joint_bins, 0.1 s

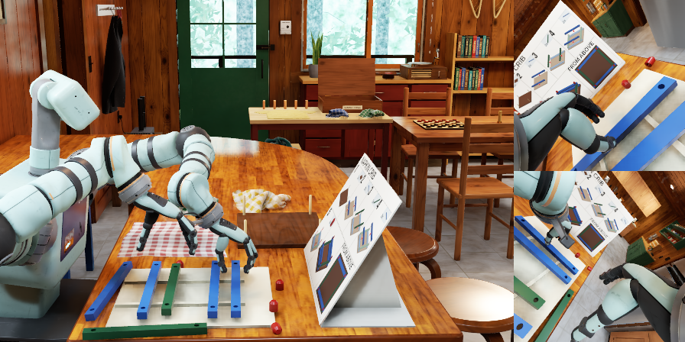R joints 76 102 -30 139 128 -104 96, 384 -268 1180, -1 -2 -100, 100 -1 -1, 81, tips 13 -10 103, 18 89 104, 3 90 105. L joints 114 22 -83 91 101 -103 131, 504 -100 1069, 1 0 -100, -100 -6 -1, 35, tips 12 -16 105, 18 -64 105, 3 -63 105. Torso joints 262. Base. Camera 591 -1436 1626, -3 97 -24, 100 3 0

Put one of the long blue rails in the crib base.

128 128 128 128 128 128 128 255 128 128 128 128 128 128 128 128 128 124 127 125 130 122 130 130 90 127 133 129 129 126 128 128 128 128 128 128 128 128
